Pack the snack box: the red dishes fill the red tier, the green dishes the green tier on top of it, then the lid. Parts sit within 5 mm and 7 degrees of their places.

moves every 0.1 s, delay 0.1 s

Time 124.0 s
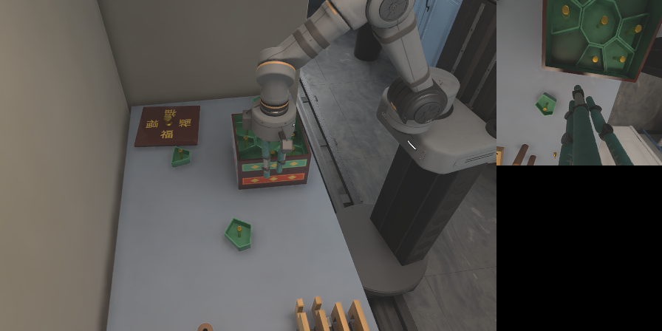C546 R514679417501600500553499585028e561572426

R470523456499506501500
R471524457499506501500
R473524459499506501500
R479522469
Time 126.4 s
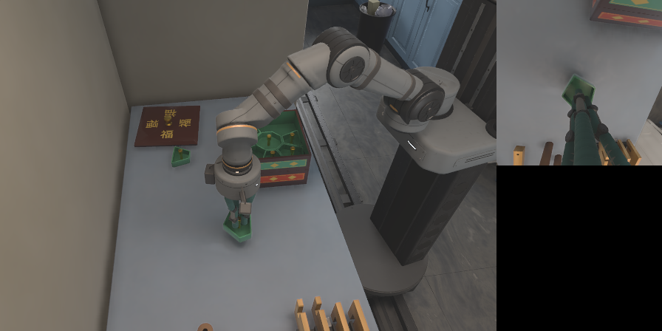C546 R495691389500600500557500582012e544591411

R501482505500481499500
R501483507500482499500
R502484509500482500500
R502486510500481500500
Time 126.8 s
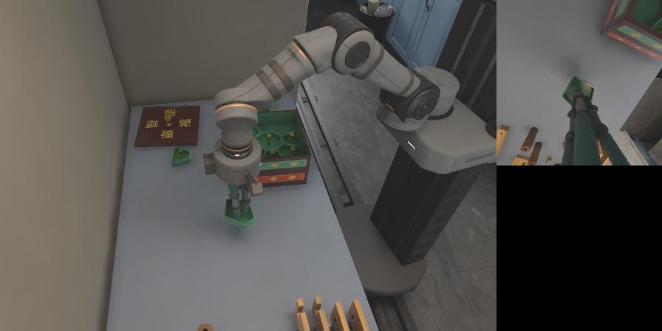C546 R496682391501600499532500595012e545586414

R502487512500482500500
R502488513500482500500
R502490515501482499500
R503491516501481499500
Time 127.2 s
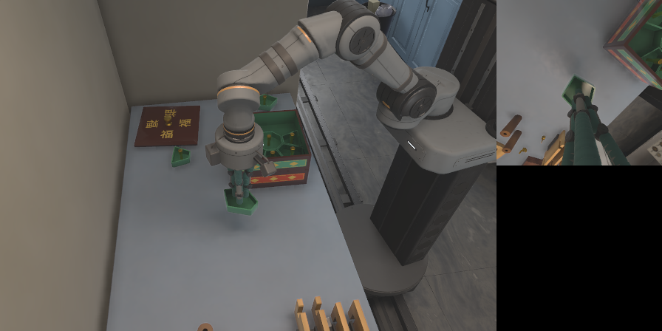C546 R497676396500600499504501600012e548581418

R502493516500481500500
R503493516500482500500
R503494517500482500500e505494508
R503495517500481499500
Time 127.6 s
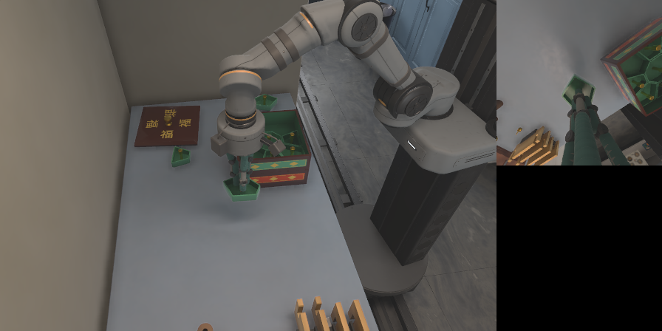C546 R498673403500600500476500597012e549578423

R503496517500481499500
R502497518501482500500
R503497518500482500500
R503497518500482500500
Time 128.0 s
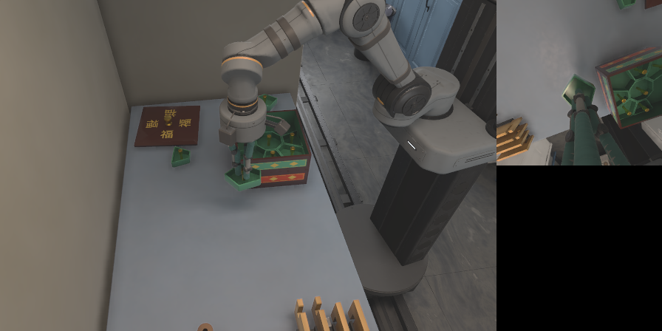C546 R498671410501600499452501588012e551575427

R503498518500482500500
R503499518501481500500
R503499517501481499500
R503498517500482499500
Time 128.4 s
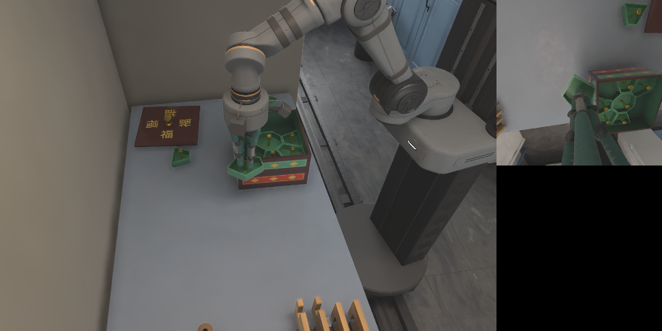C546 R500670418500600500427501569012e552572432

R503498518500482500500
R503499519500481500500
R503499518500481500500
R503499518500482500500
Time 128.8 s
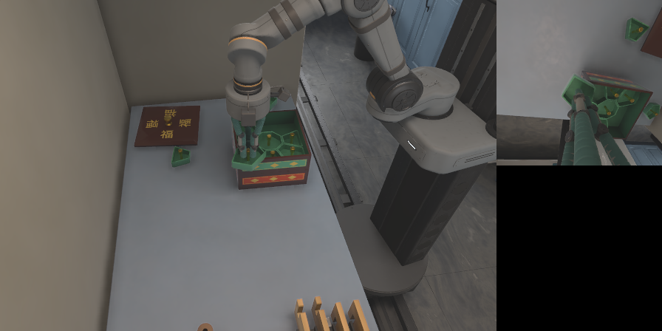C546 R501669426501600500411501545012e553570438

R503499521500482500500
R504500524500483500500
R504503524500488499500
R503505520501494499500
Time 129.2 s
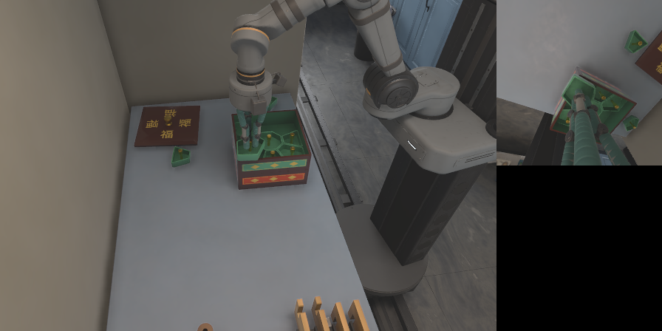C546 R502669435500600500402500519012e554569443

R501505511501498500500
hold
hold
R500499500
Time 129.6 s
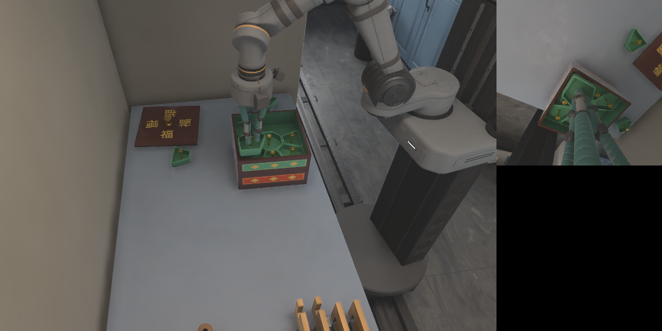C546 R503671441501600500401501514012e554568446

R500500500
R500503501
R500507501499501500500
R500514500
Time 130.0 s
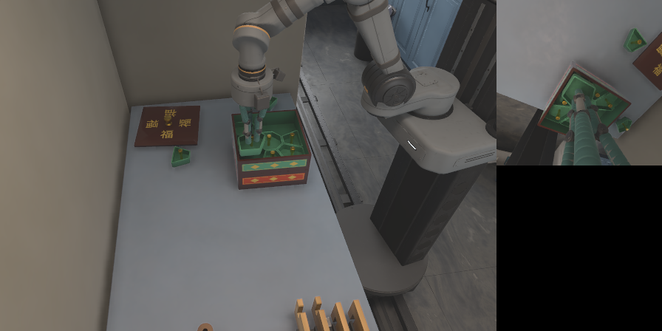C546 R503671441501600500401501514012e554568446

R500519500
R500521500
R500520499500500501500
R500518500
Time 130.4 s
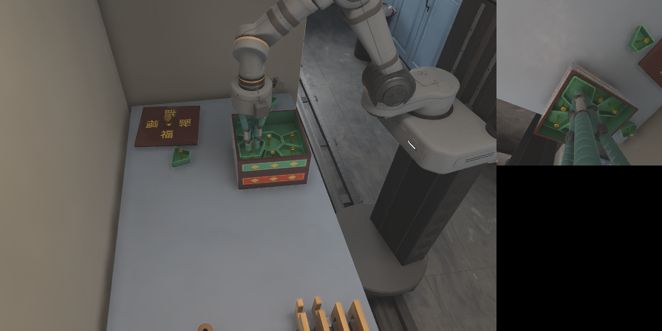C546 R503679441501600499401501515012e550570446

R500515500
R500510500
R500506500
hold
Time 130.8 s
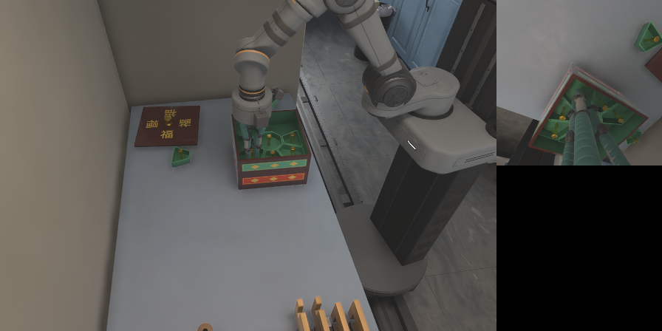C546 R503685441500600499401501515012e547573446

hold
hold
R500500500500500500510
R500500500500500500504
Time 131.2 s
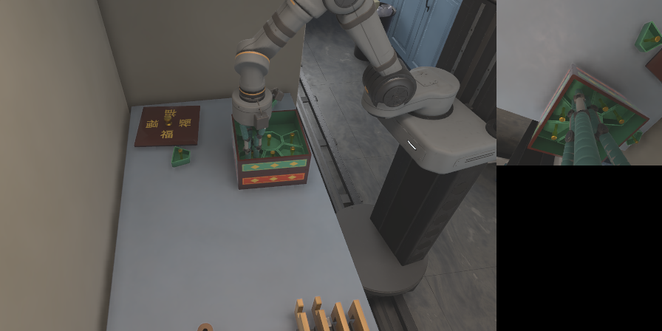C546 R503686441500600500401500515012e547573445

hold
hold
R500496500
R500487500
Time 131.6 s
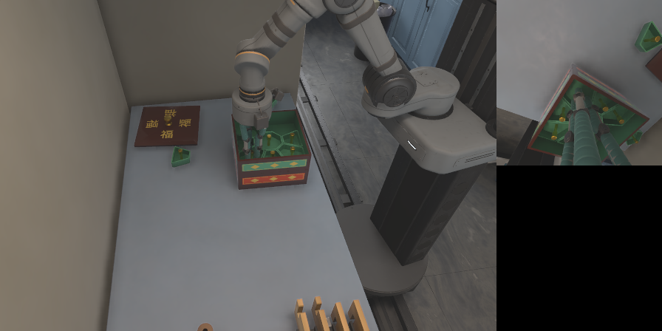C546 R503686441500600499401500515016e547573445

R496476502
R490466504
R478472508500501501507
R464490513499503502500
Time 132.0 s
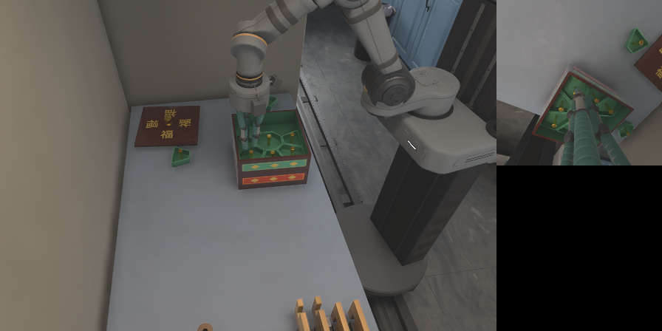C546 R500674442499600499401500515016e551570447

R455507517499503502500
R454516517499503502500
R455519517499503502500
R456521516499503503500
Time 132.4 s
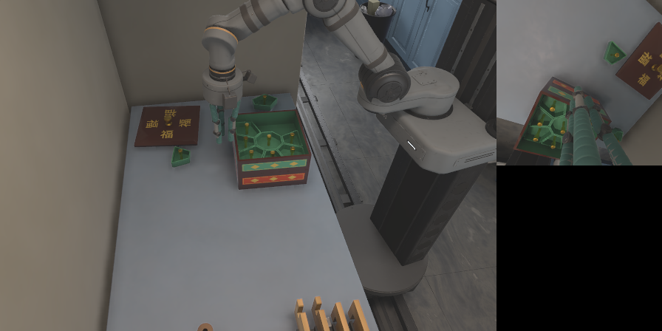C546 R481677449498600498402498520023e539577452

R456523516499503504500
R456523516498503504500
R456523516498503504500
R457525516
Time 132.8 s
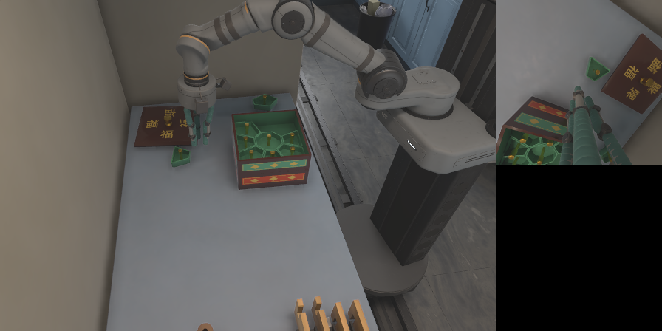C546 R463687456494600497403495524023e525592457

R464523512500501503500
R475519508
R486512504
R494506502
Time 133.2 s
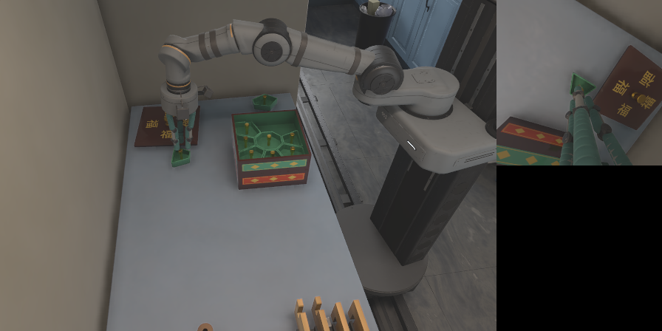C546 R450696460492600496404493526023e515613462

R497501500
hold
hold
R499507499499501500500
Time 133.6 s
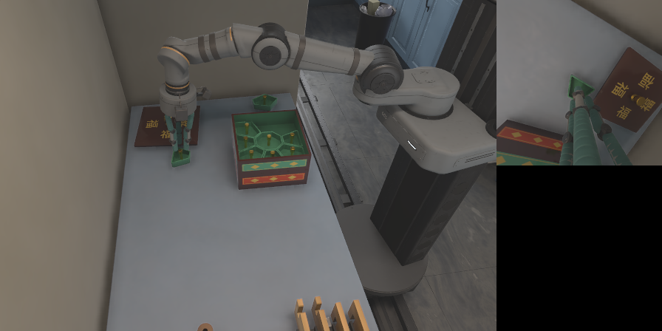C546 R449697460491600496404493526023e514616463

R498514499
R497517500
R498516500500500501486
R498510500
